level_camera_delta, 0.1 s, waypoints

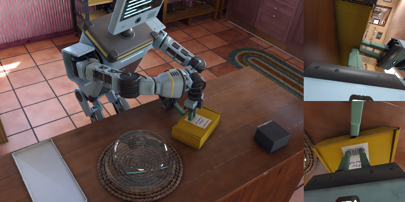R 246 1023 1161, 2 100 -1, 54 -1 84, 28. L 204 1044 1206, 62 25 -74, 16 -97 -20, 0. Base. Camera 1104, 3 63 78, 100 -5 0

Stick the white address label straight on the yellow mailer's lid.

R497506502501500500501 L500499499499500499500 B500500500
